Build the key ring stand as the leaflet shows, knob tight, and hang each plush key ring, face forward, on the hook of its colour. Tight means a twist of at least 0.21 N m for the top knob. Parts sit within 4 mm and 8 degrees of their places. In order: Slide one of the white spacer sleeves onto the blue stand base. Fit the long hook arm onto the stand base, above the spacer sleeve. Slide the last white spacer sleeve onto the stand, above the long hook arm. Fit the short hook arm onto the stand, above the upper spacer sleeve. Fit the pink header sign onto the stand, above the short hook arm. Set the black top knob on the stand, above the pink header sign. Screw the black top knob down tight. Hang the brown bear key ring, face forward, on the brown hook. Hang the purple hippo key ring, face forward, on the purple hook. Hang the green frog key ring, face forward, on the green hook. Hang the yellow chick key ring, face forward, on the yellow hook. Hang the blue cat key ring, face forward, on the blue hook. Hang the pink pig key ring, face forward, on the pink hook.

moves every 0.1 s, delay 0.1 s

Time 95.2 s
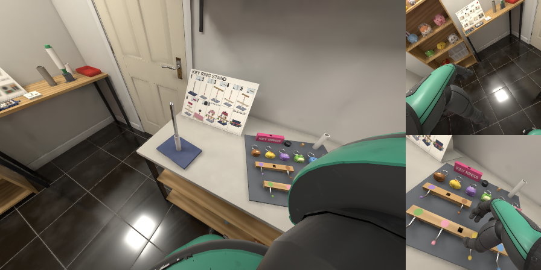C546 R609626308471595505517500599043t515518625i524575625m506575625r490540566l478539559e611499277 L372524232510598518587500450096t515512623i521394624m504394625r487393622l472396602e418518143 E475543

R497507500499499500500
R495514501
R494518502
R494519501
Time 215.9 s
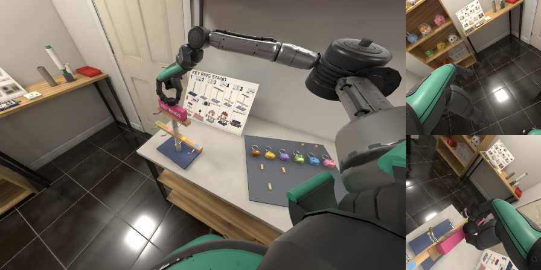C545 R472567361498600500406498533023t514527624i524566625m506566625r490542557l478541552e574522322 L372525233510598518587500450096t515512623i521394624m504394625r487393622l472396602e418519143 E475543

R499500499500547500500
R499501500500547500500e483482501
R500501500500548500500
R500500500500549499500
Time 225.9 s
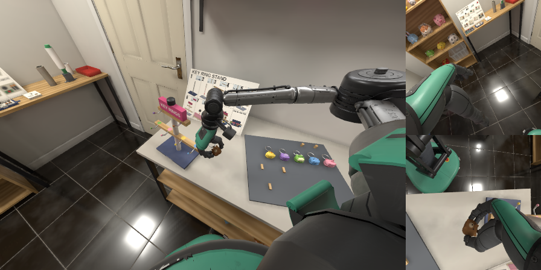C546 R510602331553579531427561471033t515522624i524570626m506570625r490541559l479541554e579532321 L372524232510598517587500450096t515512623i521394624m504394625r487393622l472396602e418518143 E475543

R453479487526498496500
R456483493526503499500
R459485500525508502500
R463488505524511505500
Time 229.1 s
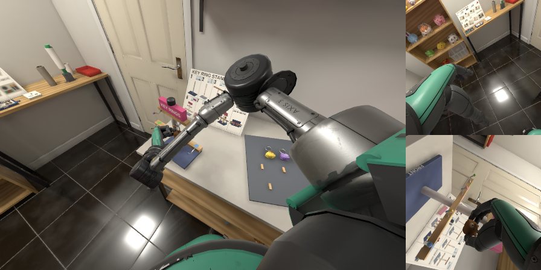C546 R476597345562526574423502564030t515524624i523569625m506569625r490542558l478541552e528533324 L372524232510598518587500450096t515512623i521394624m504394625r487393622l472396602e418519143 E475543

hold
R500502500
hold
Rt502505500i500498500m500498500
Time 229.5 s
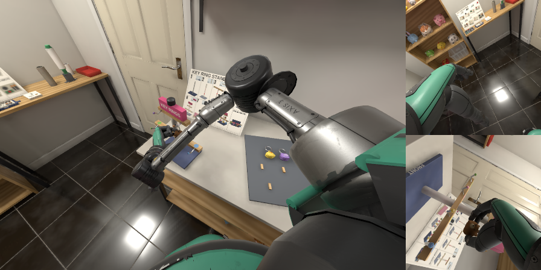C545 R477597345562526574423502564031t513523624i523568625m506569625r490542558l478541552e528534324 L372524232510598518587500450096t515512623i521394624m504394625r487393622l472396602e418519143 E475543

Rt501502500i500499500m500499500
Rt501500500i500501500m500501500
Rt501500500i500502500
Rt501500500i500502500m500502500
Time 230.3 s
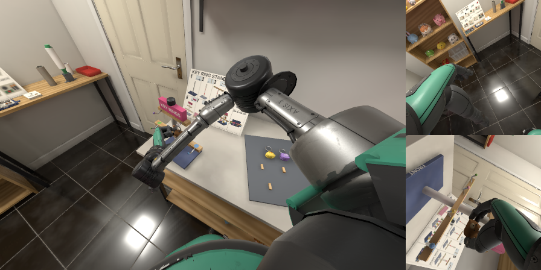C546 R477597345562527574423502564046t514516625i523576625m506577625r490542559l478540553e528534324 L372524232510598518587500450096t515512623i521394624m504394625r487393622l472396602e418518143 E475543

Rt501494500m501507500r500499504
Rm500501500r500500503l500500502
hold
R499499499500499500500r500500502l500500502
R495497492500495500500
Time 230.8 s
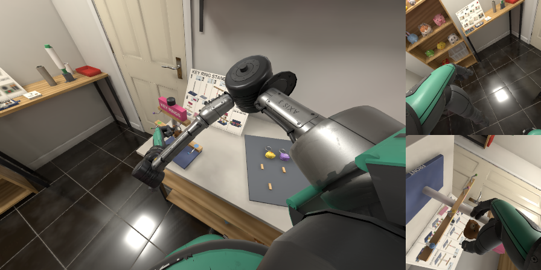C546 R477597345562527574423502564058t515510625i523583625m506584625r490542563l478540557e528534323 L372524232510598518587500450096t515512623i521394624m504394625r487393622l472396602e418518143 E475543

R491495484499490500500r500500502l500500502
R491496477494489500500r500499501
R496499473487491499500r500499501
R503504471480495498500r500499501e515496504
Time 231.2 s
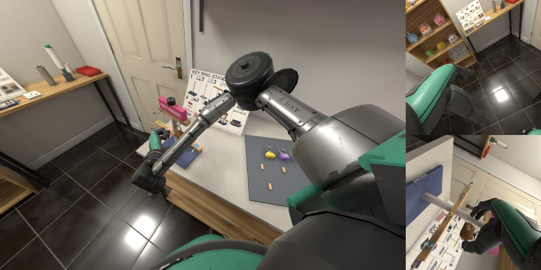C546 R473596337552531579415506553058t515510625i523583625m506583625r490541565l478540559e530531324 L372524232510598518587500450096t515512623i521394624m504394625r487393622l472396602e418518143 E475543

R509508472475499498500l501499501e518498504
R512509475473501497500
R514508477473502497500
R518507482473501498500
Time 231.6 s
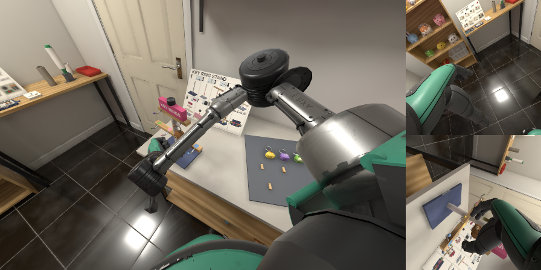C546 R476600326552553567415525546058t515510625i523583625m506583625r490540566l479539559e537531326 L372524232510598518587500450096t515512623i521394624m504394625r487393622l472396602e418518143 E475543

R521507487472500498500
R524505493472500498500
R528504497473500499500
R531504501473499500500
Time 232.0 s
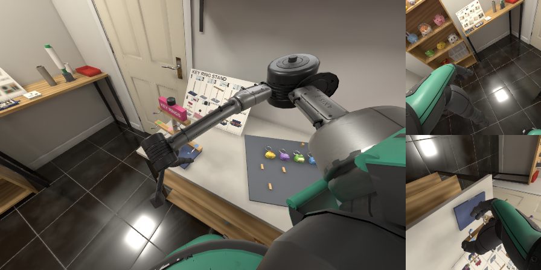C546 R487604319555575538416546529058t515510625i523583625m506583625r490540566l479539560e559533327 L372524232510598518587500450096t515512623i521394624m504394625r487393622l472396602e418519143 E475543

R534504505473499501500
R539505506473500503500e555501483
R545507505473501504500
R552508504474502507500
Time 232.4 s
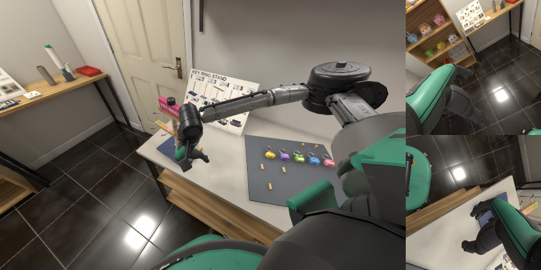C546 R500606319553584510415552510058t515510625i523583625m506583625r490540566l479539560e577533322 L372524232510598518587500450096t515512623i521394624m504394625r487393622l472396602e418518143 E475543

R557510503476504509500
R560512500480506511500
R561513498484507511500
R561513496488508511500
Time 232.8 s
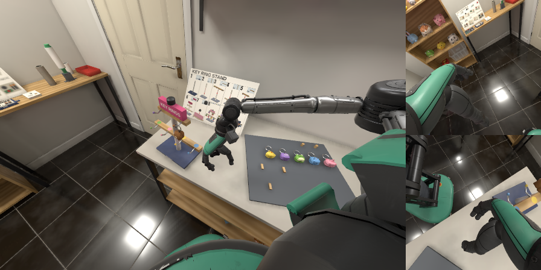C546 R526611319539588473408539498058t515510625i523583625m506583625r490540566l479539560e607536300 L372523232510598518587500450096t515512623i521394624m504394625r487393622l472396602e417518143 E475543

R560513495491509510500
R560513493495509509500
R560512492498509508500
R560511493502510508500
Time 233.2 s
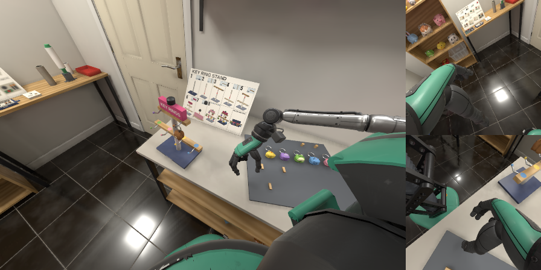C546 R552616316520589460403525507058t515510625i523583625m506583625r490540566l479539560e620534279 L372524232510598518587500450096t515512623i521394624m504394625r487393622l472396602e417518143 E475543

R560510498504510507500e513495454
R558508508507507506500e507500467
R555506519510504505500e503504481
R551504529512501503500
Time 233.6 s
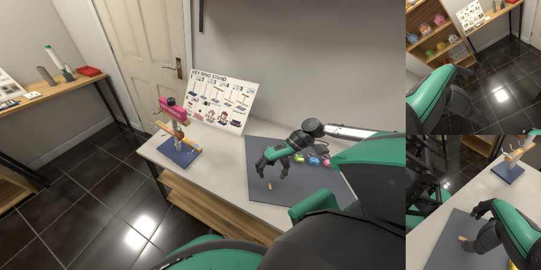C545 R577621319505594465403513521058t515510625i523583625m506583625r490540566l479539560e623534264 L372524232510598518587500450096t515512623i521394624m504394625r487393622l472396602e417519143 E475543

R546500537513499503500
R541498541513497502500
R537498543514497501500
R530497541513496500500
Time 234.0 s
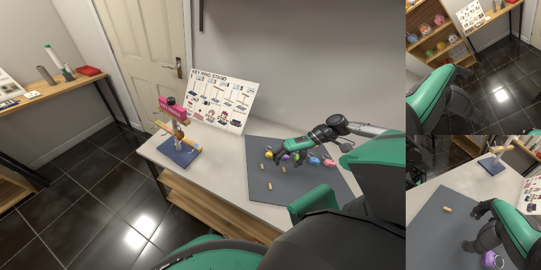C546 R596621335501599484402504521058t515510625i523583625m506583625r490540566l479539560e623536268 L372524232510598518587500450096t515512623i521394624m504394625r487393622l472396602e417518143 E475543

R524497535511496500500
R517498526508497500500
R511498518506499499500
R505499509504499499500
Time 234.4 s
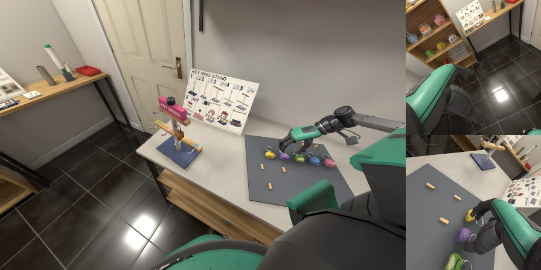C546 R606620349500600498401500517058t515510625i523583625m506583625r490540566l479539560e621537275 L372524232510598518587500450096t515512623i521394624m504394625r487393622l472396602e417518143 E475543

hold
R500500500500500500500
hold
hold
R499511500
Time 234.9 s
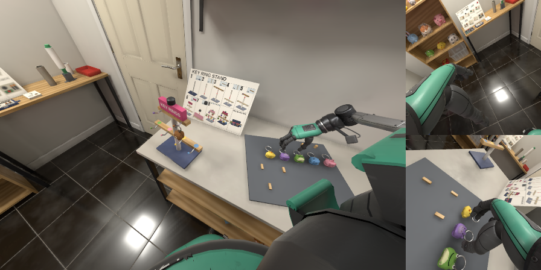C546 R606620351500600500401500517058t515510625i523583625m506583625r490540566l479539560e621537276 L372524232510598518587500450096t515512623i521394624m504394625r487393622l472396602e417518143 E475543

R497522499500499500500
R497527500
R498527500
R500523500
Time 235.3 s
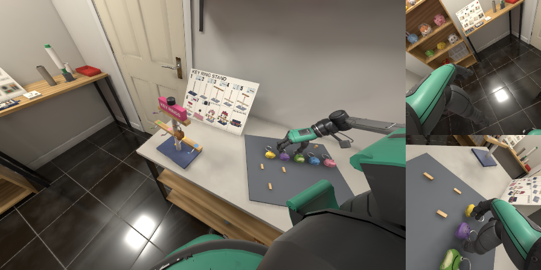C546 R605629351500600500401500516058t515510625i523583625m506583625r490540566l479539560e618537282 L372524232510598518587500450096t515512623i521394624m504394625r487393622l472396602e417518143 E475543

R501518500
R501510500
hold
hold
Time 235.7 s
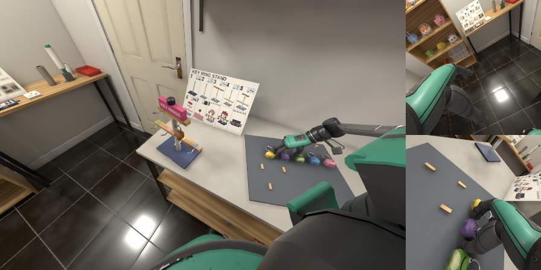C546 R606636351500600500401500516058t515510625i523583625m506583625r490540566l479539560e617538285 L372524232510598518587500450096t515512623i521394624m504394625r487393622l472396602e417518143 E475543

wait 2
Rt500503500i500497500m500497500
Rt500508500i500491500m500492500
Rt500512500i500488500m500488500
Rt500511500i500488500m500488500
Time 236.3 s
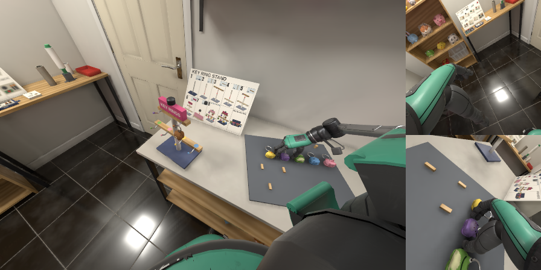C546 R606636351500600500401500516053t515512625i523580625m506580625r490540566l479539560e617538285 L372524232510598518587500450096t515512623i521394624m504394625r487393622l472396602e417518143 E475543

Rt500511500i500490500m500489500
Rt500498500i500501500m500495500
Rt500502499i500499499m500500499
Rt501507498i500498499m500499499r500500498l500500498
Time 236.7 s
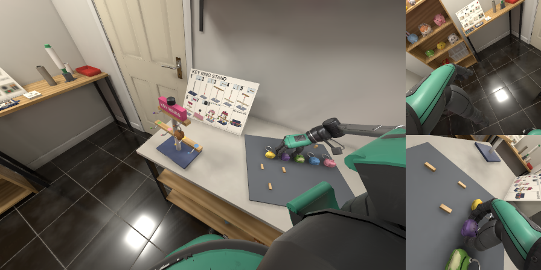C546 R606635351500600501401500516036t515519625i524571626m506569626r490540566l479539560e617538285 L372524232510598518587500450096t515512623i521394624m504394625r487393622l472396602e418518143 E475543

R500498500m500500499r500500497
R499488500t500505499i500497500m500498500l501500497
R495477500r500500497
R483471502502500498500i499496500r500500497l501500498
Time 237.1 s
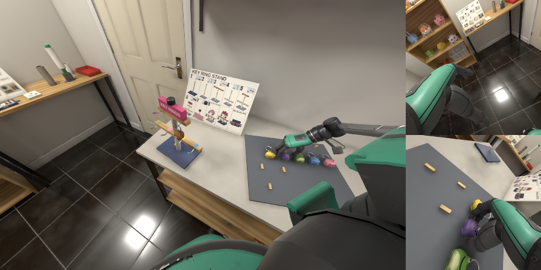C546 R605633351500600500401500516034t515521624i524571625m506570625r490540563l479539558e618538283 L372524232510598518587500450096t515512623i521394624m504394625r487393622l472396602e417518143 E475543

R470469505503500496500t500505499m500497499l500501498
R458469508504500495500
R449470509505501494500i500496499m500497499r499501499l500501499
R445470510505501494500r499501499l500501499
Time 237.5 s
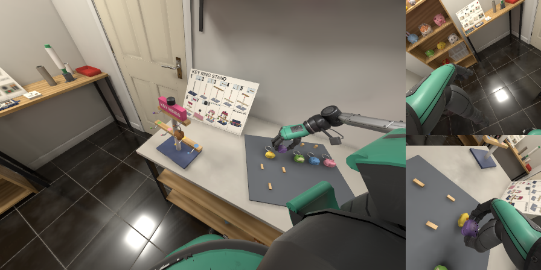C546 R591619354507600506401506516033t515522624i523570626m506569625r490540561l479540555e621535274 L372524232510598518587500450096t515512623i521394624m504394625r487393622l472396602e417518143 E475543

R444470510505501494500
R444471510506501494500t501506499r500501499
R445471509506501495500r500501499l500500499
R446470508506501495500
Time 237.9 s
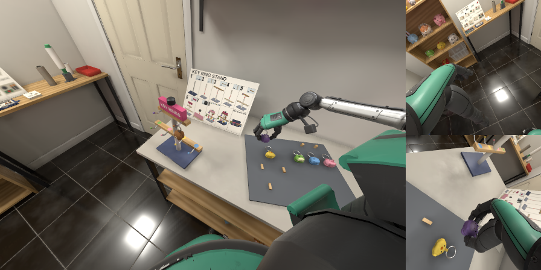C546 R567606358517598514403514519032t515522624i524569625m506568625r490541560l479541554e620534278 L372524232510598518587500450096t515512623i521394624m504394625r487393622l472396602e417518143 E475543

R446470507507501494500r500501499
R446469505508502494500
R446468503509502495500i500497499m500497499r500500499
R447467501510502495500l500500499
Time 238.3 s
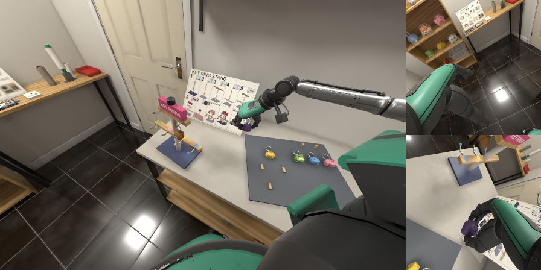C546 R544593361525594524405520522031t515522624i524569625m507568625r490542559l478541553e615534290 L372524232510598518587500450096t515512623i521394624m504394625r487393622l472396602e417518143 E475543

R448467500510502495500t501506499r500500499
R448467498511502496500i499497500e475493535
R449466497513503496500e470488535
R449464494514503496500
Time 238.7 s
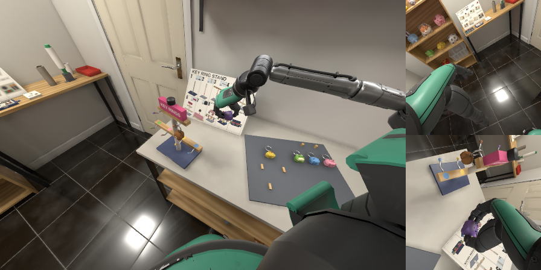C546 R522578361533586538407522529030t516523624i524569625m507568625r490542558l478541552e604531304 L372524232510598518587500450096t515512623i521394624m504394625r487393622l472396602e417518143 E475543

R449465492515503496500
R449466490516503496500
R448469489516503496500
R447472487517503495500e438481527
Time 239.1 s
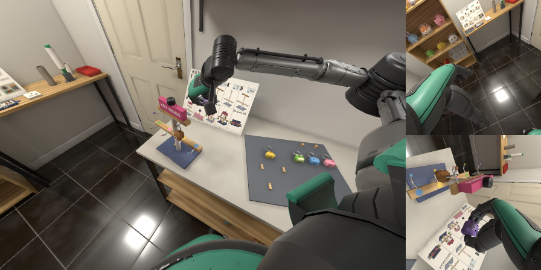C546 R500563357540573555410520538030t516523624i523568625m507567625r490542558l478541552e584525319 L372524232510598518587500450096t515512623i521394624m504394625r487393622l472396602e417518143 E475543

R445476485517503494500e431480522
R443481483518504493500e423481515
R442489481518504492500t499505500i500496499l501501500e418483506
R441499481519504492500
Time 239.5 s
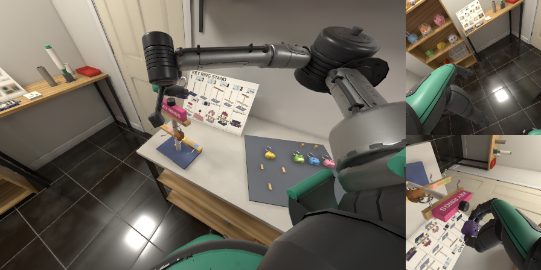C546 R476553351549553569414517549030t516523624i523568625m507567625r490542558l478541552e551517325 L372524232510598517587500450096t515512623i521394624m504394625r487393622l472396602e417519143 E475543

R443511483520504492500
R452531492519504493500t501507499m499497500
R463547503517504495500
R476557513514503497500e458531486
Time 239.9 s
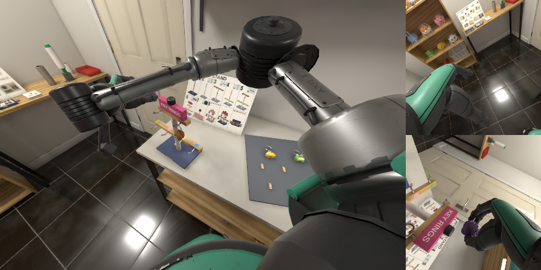C546 R454559346559527576420510559029t515523624i523568625m506567625r490542558l479542552e521522320 L372524232510598518587500450096t515512623i521394624m504394625r487393622l472396602e418518143 E475543

R486559518511502498500e471533488
R493553520508501499500e484538492
R497546517506500500500e495544495
R500536513504499500500e501539497
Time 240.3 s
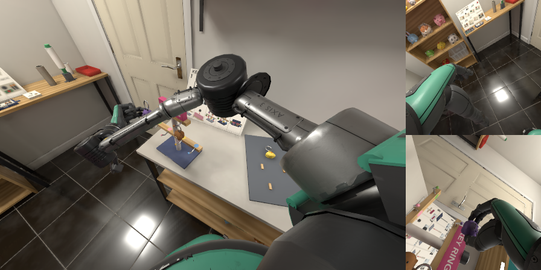C546 R448579352563514576423503563029t515523624i523568625m506567625r490542558l479542552e512534316 L372524232510598518587500450096t515512623i521394624m504394625r487393622l472396602e418518143 E475543

R501526509502499500500e503529498
R501514506501500500500e503516499
hold
hold
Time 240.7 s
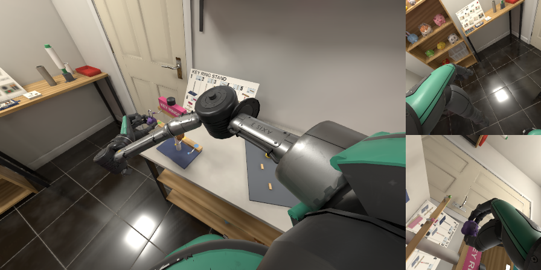C546 R448590357563510577423499564029t515524624i523568625m506567625r490542558l479542552e512546314 L372524232510598518587500450096t515512623i521394624m504394625r487393622l472396602e418518143 E475543

hold
hold
hold
R501501499502499498500
R502501499504499496500e501506499
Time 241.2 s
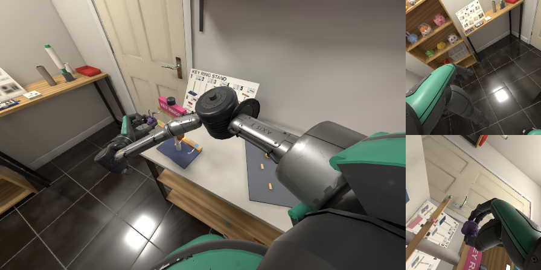C546 R448590357563509577422500563029t515524624i523568625m506567625r490542558l479542552e512547314 L372524232510598518587500450096t515512623i521394624m504394625r487393622l472396602e418518143 E475543

R504502501504499496500
R506502504503499497500e506506502
R507502506
R508504508
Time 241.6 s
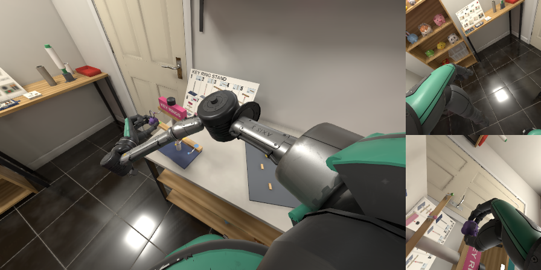C546 R450591358562503578421501562029t515524624i523568625m506567625r490542558l479542552e513549315 L372524232510598518587500450096t515512623i521394624m504394625r487393622l472396602e418518143 E475543

R506506508
R504507506
R504507505t499506499i500495499m500497499
R504507504
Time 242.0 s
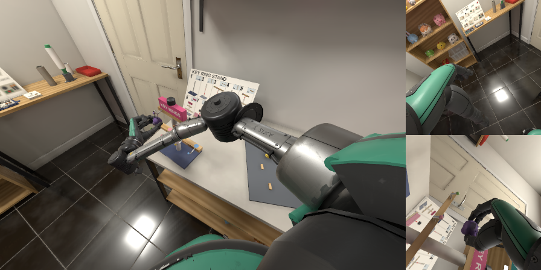C546 R452594361562503578422500562029t515524624i523567625m506567625r490542558l479542552e516550315 L372524232510598518587500450096t515512623i521394624m504394625r487393622l472396602e418518143 E475543

R504508504
R504507504
R502504503
hold
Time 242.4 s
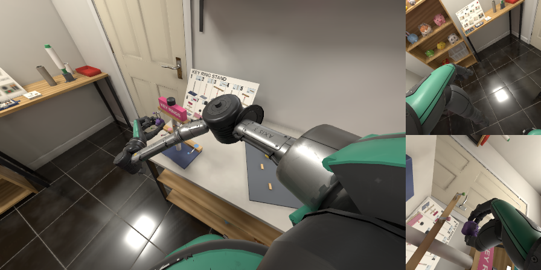C546 R454597362562502578422500562028t513523624i524566625m506567625r490542558l479542552e516552316 L372524232510598518587500450096t515512623i521394624m504394625r487393622l472396602e418519143 E475543

Rt503507499i499497499
hold
Rt502505499i500498499
Rt500502500i500499500m500499500
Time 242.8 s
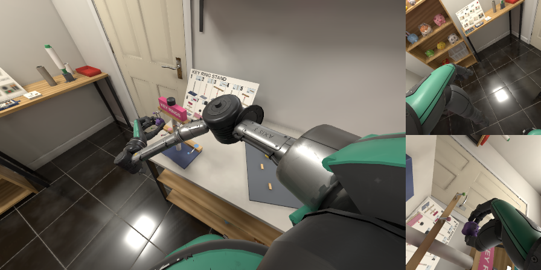C546 R453597363562502578421500562028t513523624i523566625m506567625r490542558l479542552e516552316 L372524232510598518587500450096t515512623i521394624m504394625r487393622l472396602e418519143 E475543

Rt500499500i501500500m500501500
Rt500499500i500502500m500502500
Rt500498500i500503500m500502500
Rt501498500i500503500m500502500
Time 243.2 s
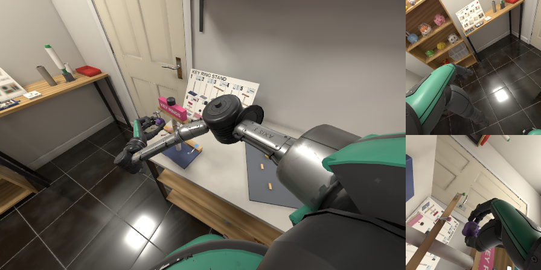C546 R454597363562503578421500562032t512521624i524567625m506569625r490542558l479542552e516552316 L372524232510598518587500450096t515512623i521394624m504394625r487393622l472396602e418518143 E475543

Rt501495500i500506501m500507500r500500501l500499501
Rt502490500i500511501m500512500r500500503l500500503
Rt502490500i500513500m500513500r500500504l500498505
Rt501493500r500500504
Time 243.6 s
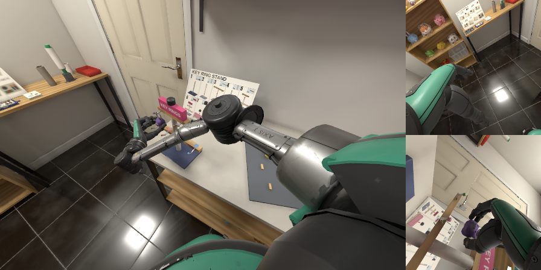C546 R453597362562503578421501562052t514513624i524579626m506580626r490542560l478541555e516552315 L372524232510598518587500450096t515512623i521394624m504394625r487393622l472396602e418518143 E475543

Rl500499502
Rr500500502l500500502
R500500498r500500502
R494500491t501501500
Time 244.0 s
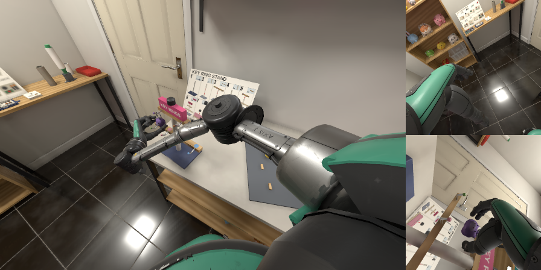C546 R453597362562503578422500562059t514510624i524583625m506584625r490542563l478540558e516552315 L372524232510598518587500450096t515512623i521394624m504394625r487393622l472396602e418518143 E475543

R487499484r500499501l501500501
R482499479m501500500r500499501e488514488
R480499475e489521485
R478499472r500499501e487522481
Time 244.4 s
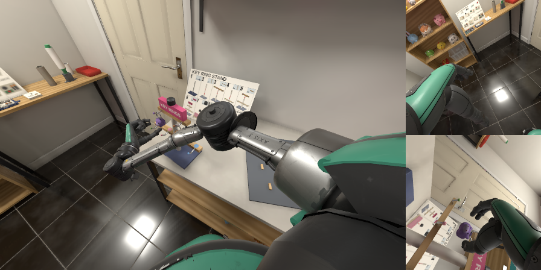C546 R447597354562503578422501562058t515510624i524583625m506584625r490541565l479540559e512557311 L372524232510598518587500450096t515512623i521394624m504394625r487393622l472396602e418518143 E475543

R477499472e484520479
R481499476e487516481
R487499483e491512485
R493499492e496506492
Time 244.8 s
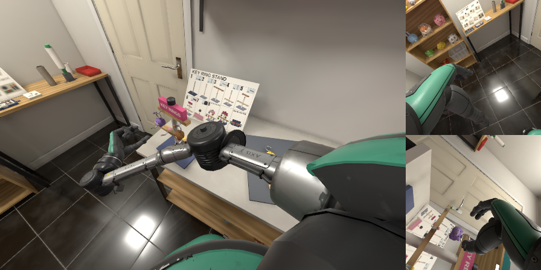C546 R439596343562503578422501562058t515510624i524583625m507584625r490540566l479540559e506564303 L372524232510598518587500450096t515512623i521394624m504394625r487393622l472396602e418519143 E475543

hold
hold
hold
B499499501
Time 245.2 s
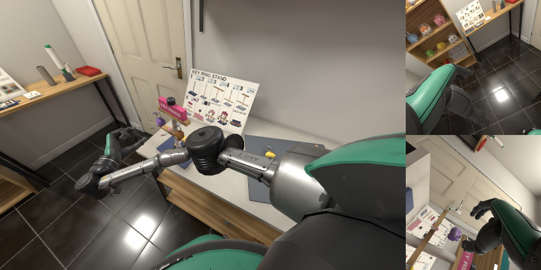C546 R438596343562503578422501562058t515510624i524583625m507584625r490540566l479540559e506565302 L372524232510598518587500450096t515512623i521394624m504394625r487393622l472396602e418518143 E475543

B493496509
R501500499 B481490524
R503498497501500500500 B469482540
B460476551
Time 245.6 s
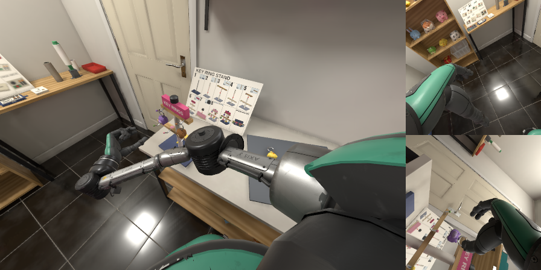C546 R439597342562503578422501562058t515510624i524583625m507584625r490540566l479540559e507565301 L372525232511598517586499450096t515512623i521394624m504394625r487393622l472396602e417518143 E475543

B455474557
B455474556
B461477550
B472483538
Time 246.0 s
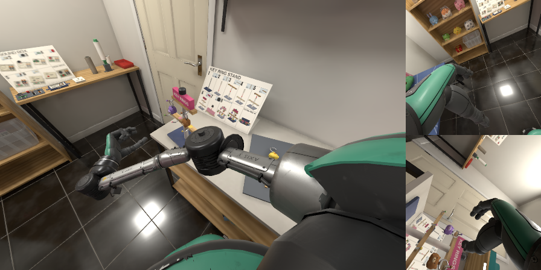C545 R438596343562502578422500562058t515510624i524583625m507584625r490540566l479540559e505565303 L372524232510598518587501450096t515512623i521394624m504394625r487393622l472396602e417519144 E475543

B484491522
hold
hold
hold
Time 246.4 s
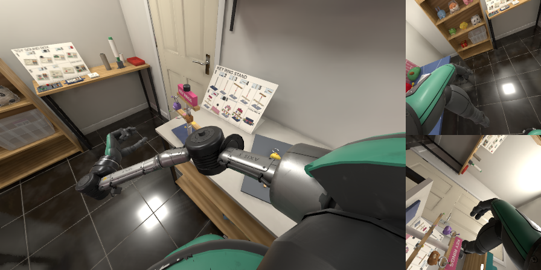C546 R438596343562502578422500562058t515510624i524583625m507584625r490540566l479540559e506565302 L372524232510598518587500450096t515512623i521394624m504394625r487393622l472396602e418519143 E475543

hold
hold
hold
hold
